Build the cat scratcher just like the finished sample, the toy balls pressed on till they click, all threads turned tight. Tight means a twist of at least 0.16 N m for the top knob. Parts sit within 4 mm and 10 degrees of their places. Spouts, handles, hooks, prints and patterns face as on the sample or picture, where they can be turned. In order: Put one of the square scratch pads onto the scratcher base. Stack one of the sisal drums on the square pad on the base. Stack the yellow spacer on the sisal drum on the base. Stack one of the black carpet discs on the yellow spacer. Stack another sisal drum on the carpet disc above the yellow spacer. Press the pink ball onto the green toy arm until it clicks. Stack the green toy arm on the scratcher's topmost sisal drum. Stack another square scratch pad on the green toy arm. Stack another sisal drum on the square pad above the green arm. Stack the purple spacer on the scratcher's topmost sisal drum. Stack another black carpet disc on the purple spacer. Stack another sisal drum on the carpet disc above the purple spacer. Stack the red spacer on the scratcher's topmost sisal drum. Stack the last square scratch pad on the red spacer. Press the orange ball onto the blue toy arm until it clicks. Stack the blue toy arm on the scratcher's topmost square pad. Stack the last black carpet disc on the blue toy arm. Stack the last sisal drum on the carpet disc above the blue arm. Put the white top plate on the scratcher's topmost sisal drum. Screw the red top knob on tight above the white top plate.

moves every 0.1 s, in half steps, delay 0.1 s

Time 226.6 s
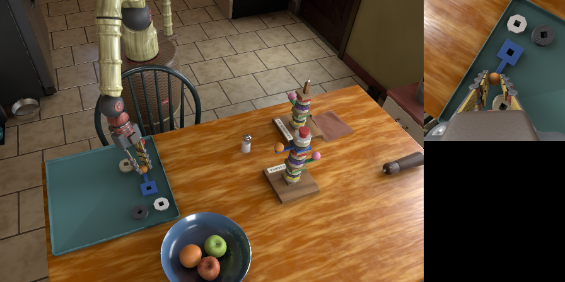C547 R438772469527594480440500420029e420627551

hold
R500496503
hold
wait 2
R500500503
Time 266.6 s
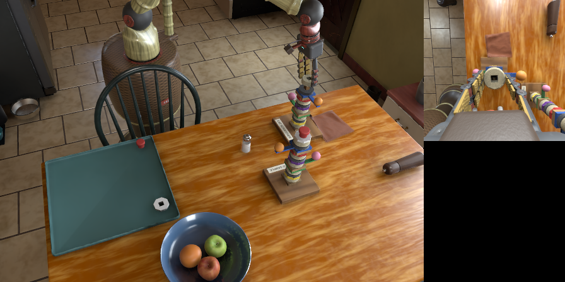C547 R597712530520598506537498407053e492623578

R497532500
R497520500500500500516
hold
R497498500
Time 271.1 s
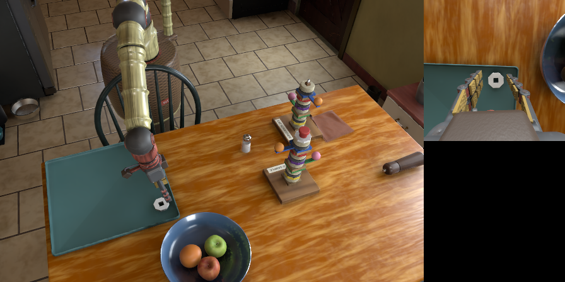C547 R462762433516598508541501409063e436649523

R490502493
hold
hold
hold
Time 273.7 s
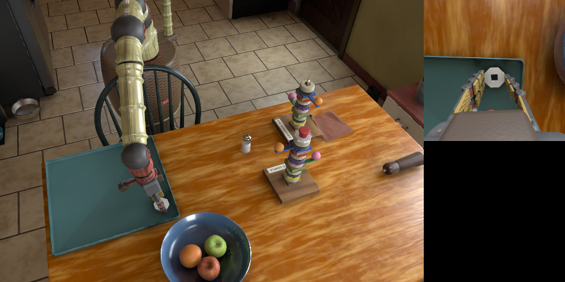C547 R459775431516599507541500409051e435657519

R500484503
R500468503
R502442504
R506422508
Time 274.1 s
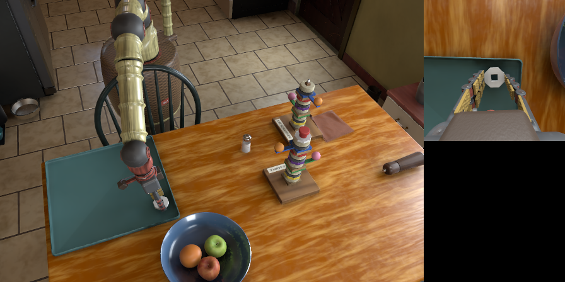C547 R459769432516599507541500409051e435654521

R519406515
R533404527
R552414538
R565430548503502500500
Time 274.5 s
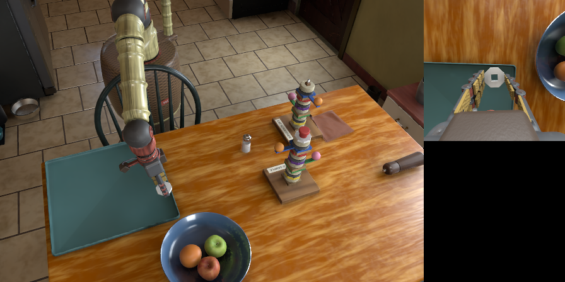C547 R464752435516599506541499409051e436644526

R574446556
R578454560501502499500
R580458561
R581458559500502500500
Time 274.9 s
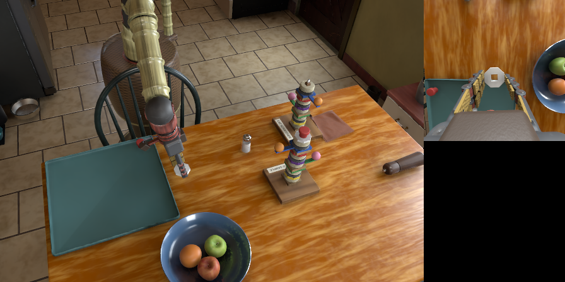C547 R480741447516598507539500408051e443633535

R581458559
R580458561
R580458561501502499500
R581458559
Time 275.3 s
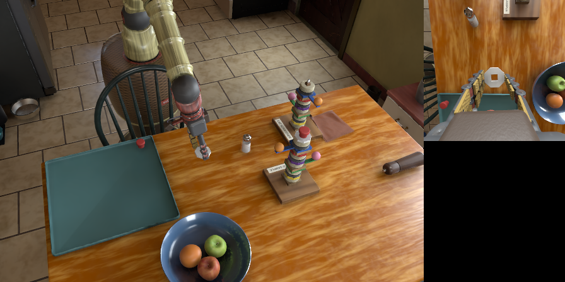C547 R498733460516599506538500408051e450624545

R581458559
R580458558
R578458560500502500500
R578460560
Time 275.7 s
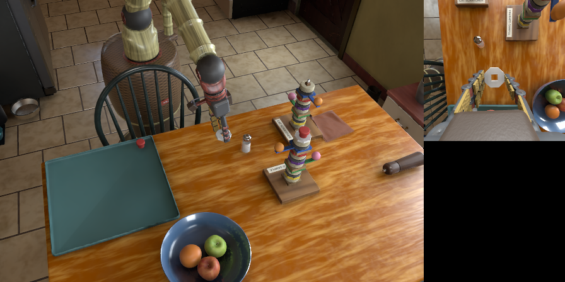C547 R516724472516599506537500407051e456619553

R578460560
R580458558501502499500
R580458558
R578458557500502497500
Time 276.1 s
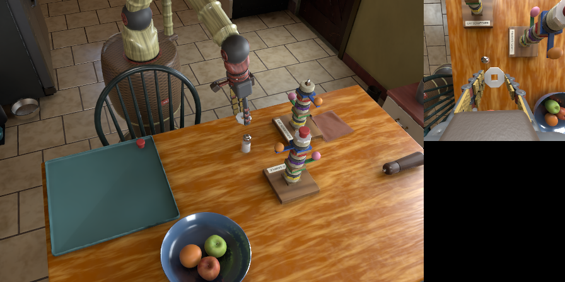C547 R536715487516599506535500407051e464614563

R577458558
R577458558
R577460558
R580462558501502499500
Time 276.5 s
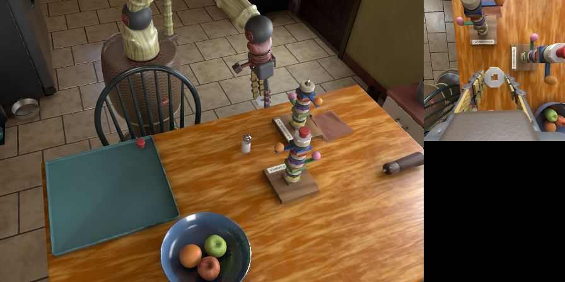C547 R552708498517598505535499406051e469613568

R580468558
R580470558500502500500
R580474561
R581478562
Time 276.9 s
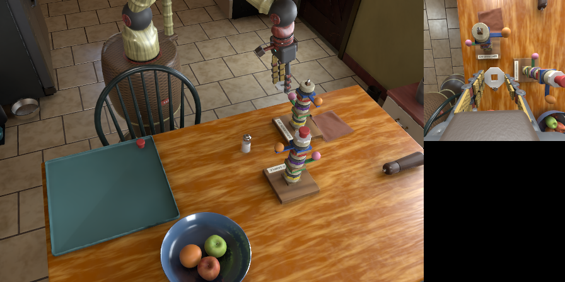C547 R570701511516599505533499406051e477614573

R582482561500502497500
R581486559
R575490557
R565492550
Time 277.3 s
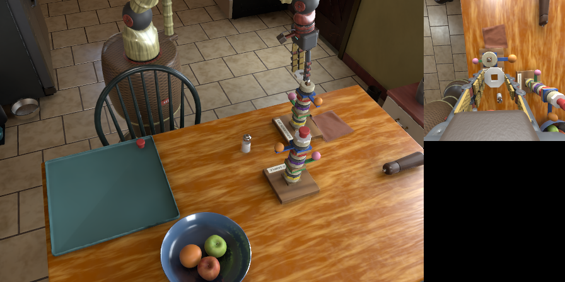C547 R591698526516599505532499405051e489620577

R546496536
R525496520
R508496510
hold
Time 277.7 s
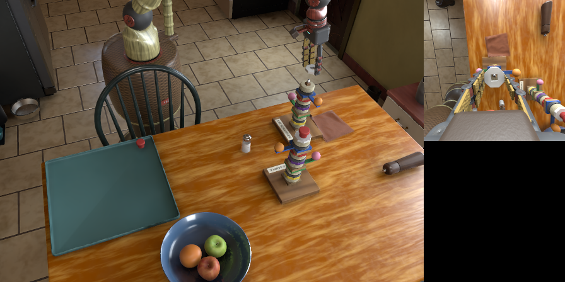C547 R598698531517598505533499405051e494623579

hold
R497496500
R497498500
R494506500
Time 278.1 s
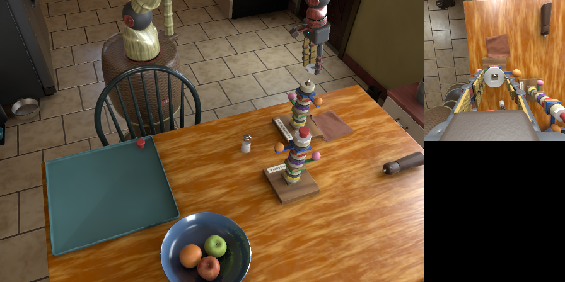C547 R598698531517598505533499405051e494623579

R493516499501500499500
R491530498
R490538496501500499500
R491540498
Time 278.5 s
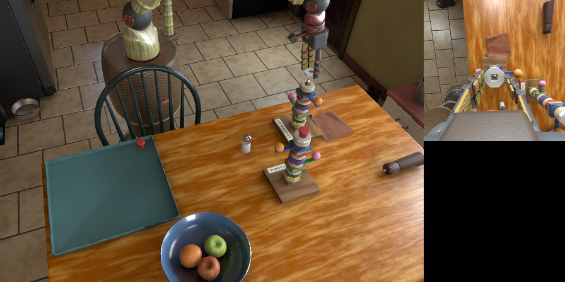C547 R598704531518598506533500405051e494623578

R494536500
R496530502
R496522502
R496516502
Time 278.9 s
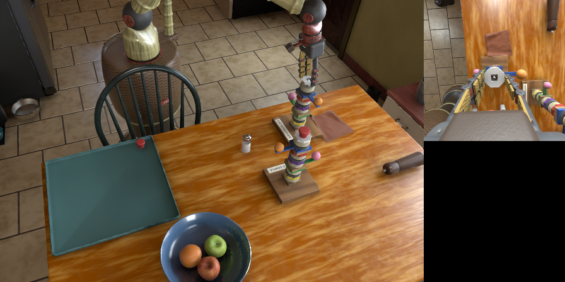C547 R597712530518598506533500405051e494625578

R497514500500500500515
R499512501
hold
hold
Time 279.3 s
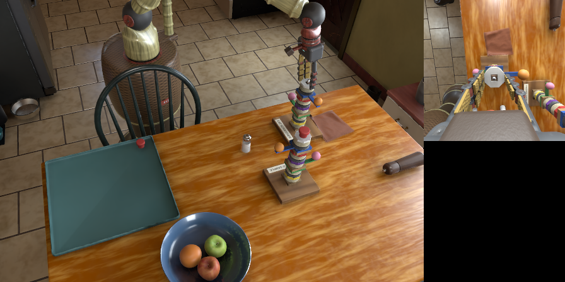C547 R597715530517598506533500406052e494626577

hold
hold
hold
hold
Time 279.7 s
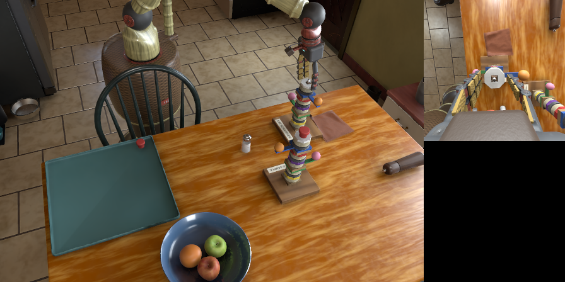C547 R597715530518598506533500405066e494625577

hold
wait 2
R494496500
R493496499
hold
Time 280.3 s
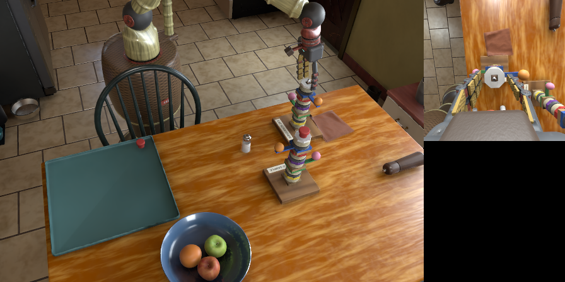C547 R597715530518598506533500405066e494625577

hold
hold
R487488496
R474478493
R454460485501500499500
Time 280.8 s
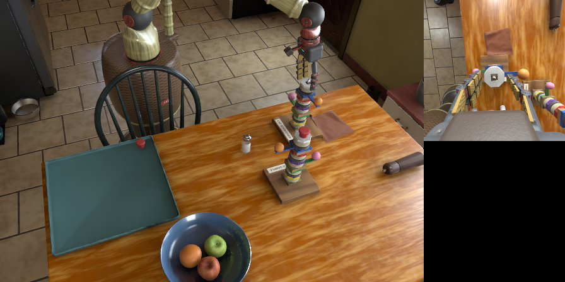C547 R596715530517598506533500405066e493625577

R434450481501500499480
R415460478
R403482480
R398508481500500503500
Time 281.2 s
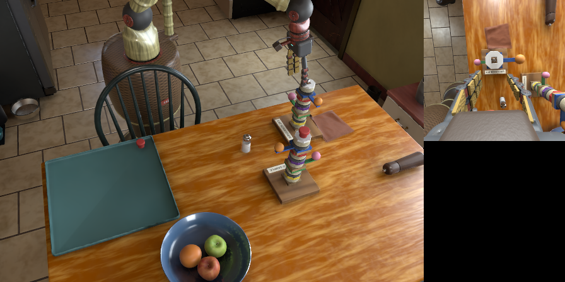C547 R580706525519598506533500405066e480614579

R399526484499500504500
R399536487499500504500
R397534488499500504500
R396532487497500506500
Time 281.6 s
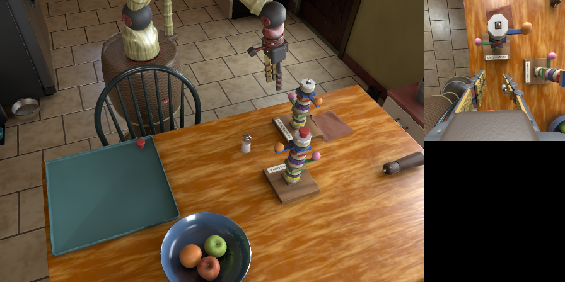C547 R558713522517598506533500405046e468608581

R397534486499500507500
R399536487
R399536487499500504500
R396534487497500506500
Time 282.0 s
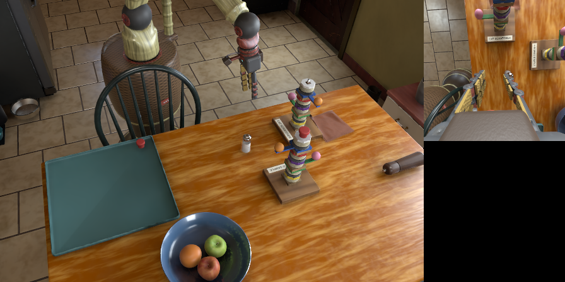C547 R539720519514599505533500405046e461605581

R396532487497500506500
R399534487497500506500
R399534487497500506500
R399534487497500506500
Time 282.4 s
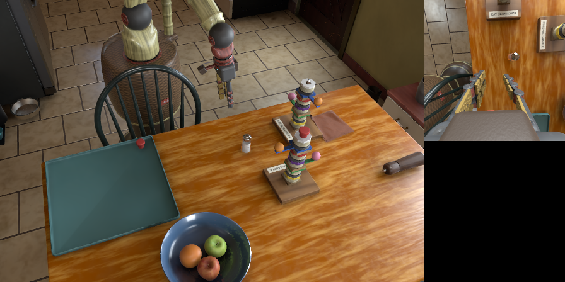C547 R514729516511599503533500405046e451603582

R397534486497500506500
R397534486500500506500
R399534487500500506500
R399536487497500506500
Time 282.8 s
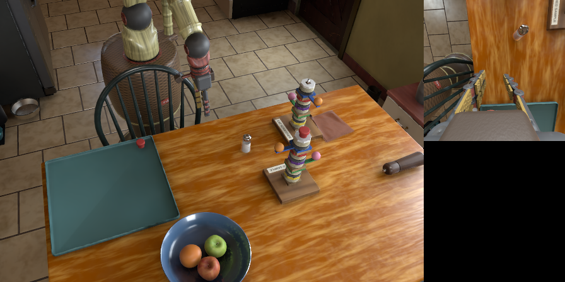C547 R492738513508600503533500406046e444603581

R399534487497500506500
R399534487497500506500
R399534487497500506500
R399536487497500506500
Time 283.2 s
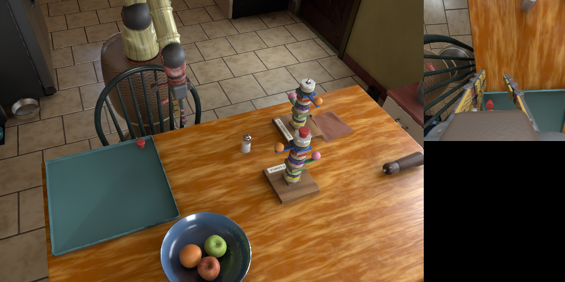C547 R473745510505600502533500406046e439604579

R400536485497500506500
R400536485497500506500
R402538487
R409538488
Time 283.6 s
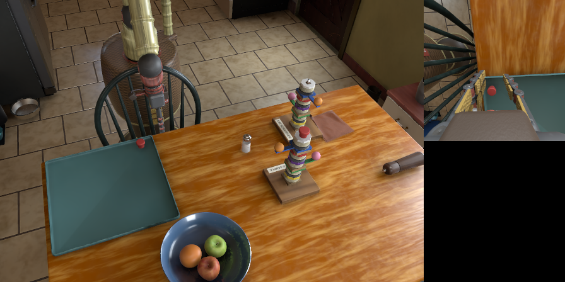C547 R448754506502600501533500406046e431607573

R422534489499500504500
R443524492
R466514496
R486504498
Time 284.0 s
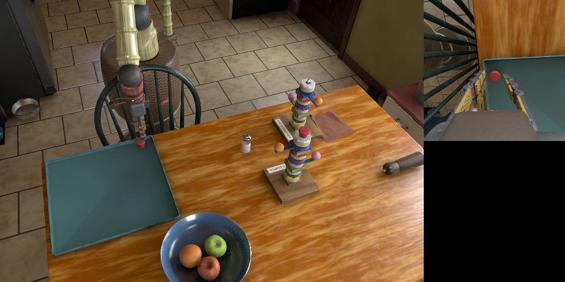C547 R433762504501600501533500406046e426610568

hold
hold
hold
hold
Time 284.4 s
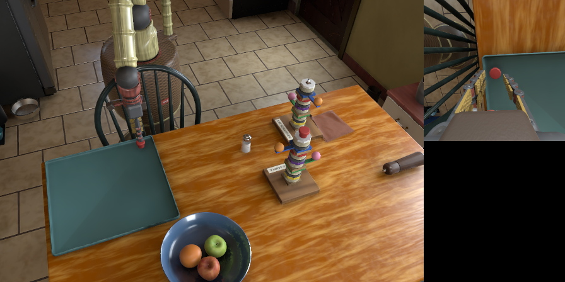C547 R432762504500600500533500406046e426610568

R503496503
R504498504
hold
hold
Re499506507
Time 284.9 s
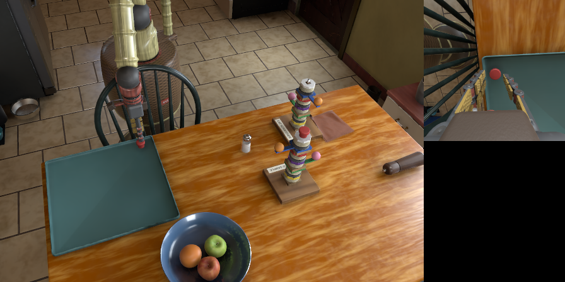C547 R433762504500600500533500406046e427610568

hold
R499502501
R499512499500504500500
R499524499
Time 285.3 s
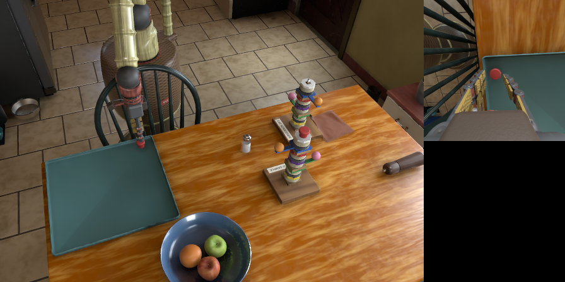C547 R432763504500600500533500405046e427612567

R499534499499502499500
R500536500499502499460
R500530503499502501460
R500518503499500501460
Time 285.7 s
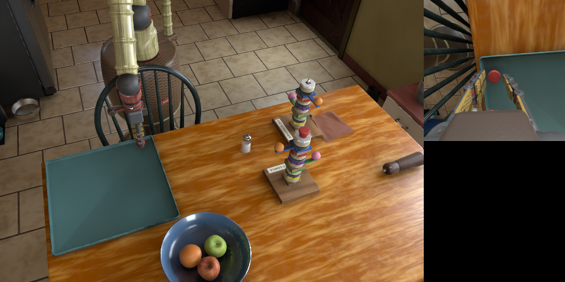C547 R432770503501600500531500405046e427615563

R500506503
R499498501500500500460
R500496503500500500461
hold
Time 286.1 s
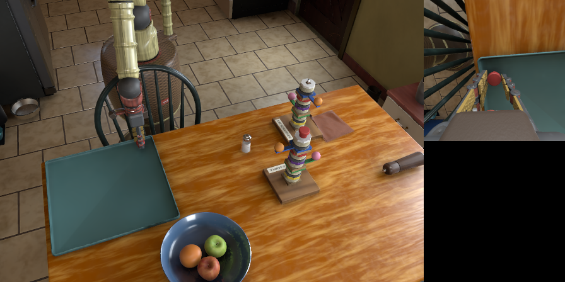C547 R432773503500600500531500405034e427617562

hold
hold
R499482501
R500466500
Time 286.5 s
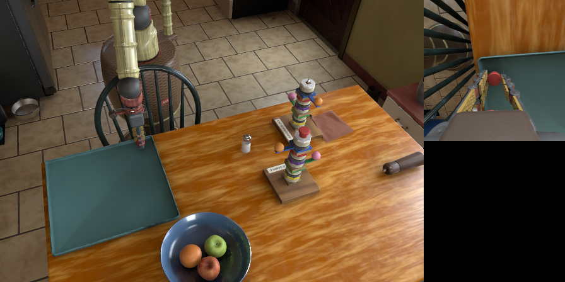C547 R432773503500600500531500405033e427617562

R503442503
R509422505500496500500
R523406507500488500500
R541404508500478500500
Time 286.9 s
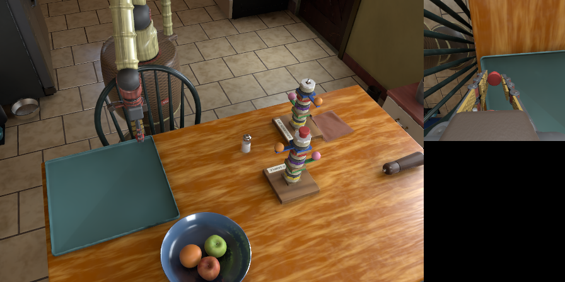C547 R434759503500600499533499406033e427608573

R562418512503470500500
R576434514503466500500
R586448515501464499500
R592456518500462497500
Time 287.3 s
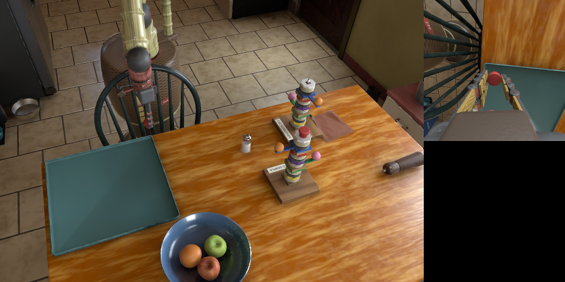C547 R445744506499600500550500413033e430603580

R593460519500462497500
R593460519501462499500
R594460518501462499500
R596460516501462499500
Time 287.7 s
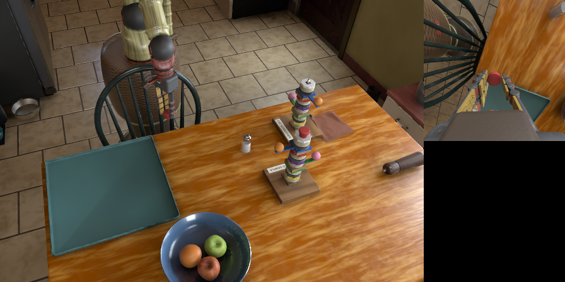C547 R468734510499600499574500433033e437600586

R594460518501462499500
R594460518500462497500
R594460518500462497500
R594460518501462499500
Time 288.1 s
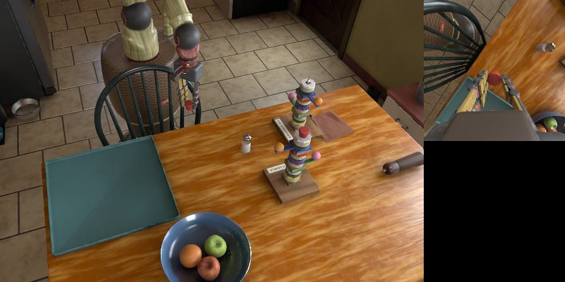C547 R486727513499600499589500453033e441599588

R593460516501462499500
R593462516501464499500
R593460516500464497500
R592460518500462497500
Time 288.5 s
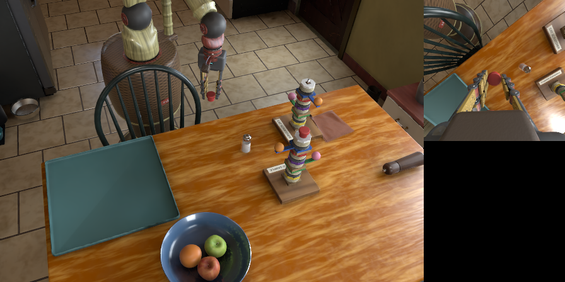C547 R507719516499600499598501480033e448600588

R592460518500462497500
R590460517501464499500
R591460515501464499500
R591460515501464499500
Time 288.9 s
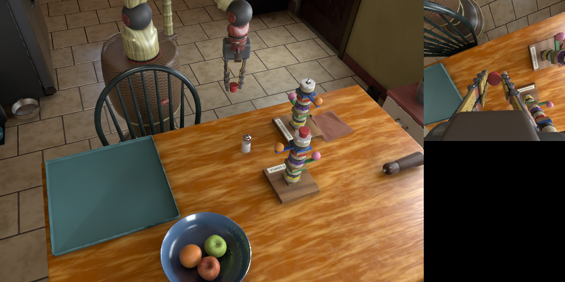C547 R530710521499600499599501511033e459602587

R590462517500464497500
R590464517500462497500
R592466518500462497500
R593470516501464499500
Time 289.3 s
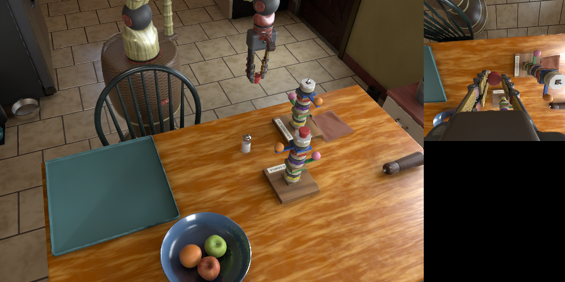C547 R549703524500600499594500535033e467605585

R593474516501464499500
R596478516500464497500
R599482519500468497500
R600486520500474497500
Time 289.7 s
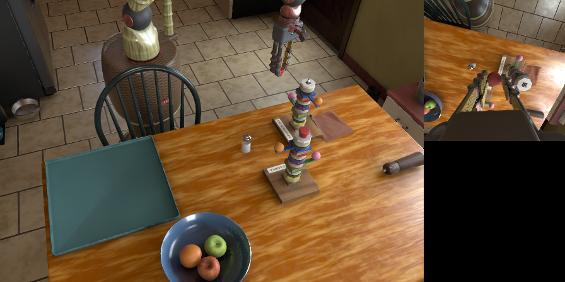C547 R573697528500600499578500562033e485615582

R594490518500482497500
R583494515500488497500
R560496511
R534496507
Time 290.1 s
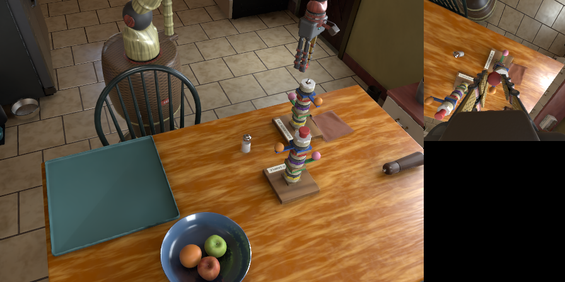C547 R591696531500600499570500571033e497624580

R511494502
R499496501500500500500
hold
hold
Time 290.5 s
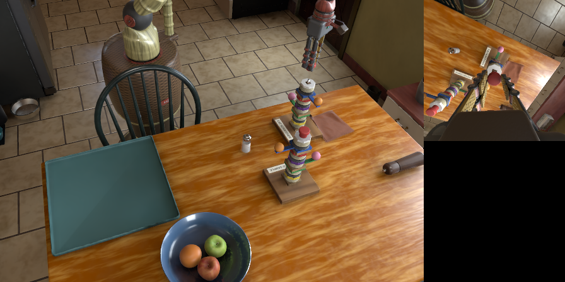C547 R597696532501600499570500572033e501629579

hold
hold
R494494500
R492494500
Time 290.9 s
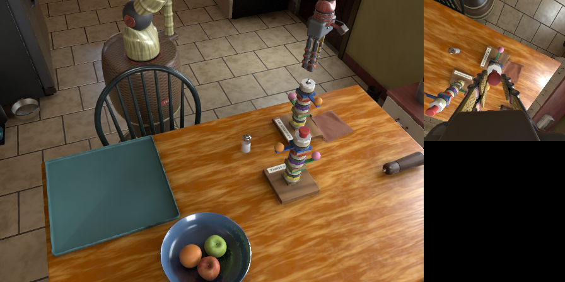C547 R597696532500600499570500572033e501629579

R492496500
hold
hold
R499508499500498500500
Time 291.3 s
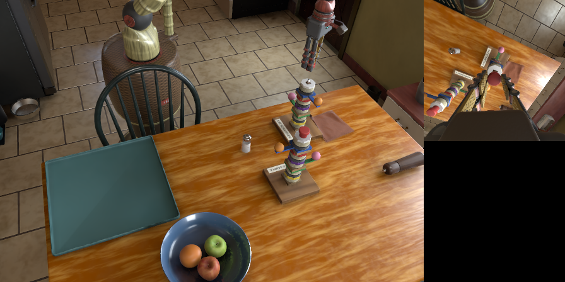C547 R596696532500600499570500572033e501628579

R501518496500494500500
R503532494500492500500
R503536494500492500500
R498534496
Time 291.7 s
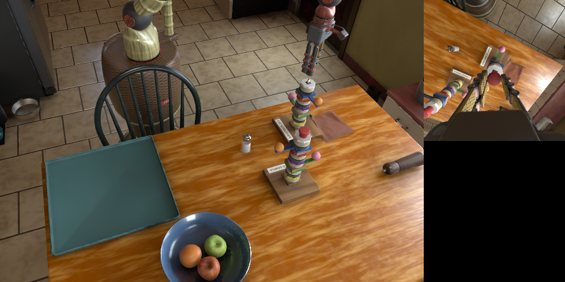C547 R597702531500600500566500575033e502631579

R496528499
R496520502
R496512502500506500500
R497506500500544500500
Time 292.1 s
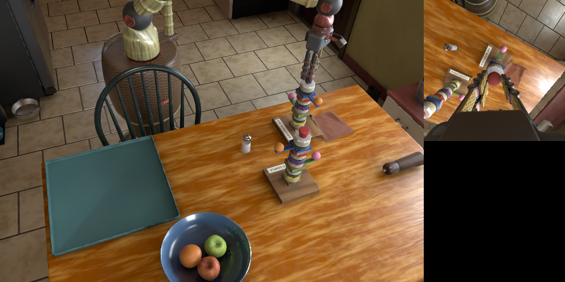C547 R598708531500600499567500574033e503632578

R494502500500586500500
R494502500500606500500
R494500500500610500500
R494500500499610499500
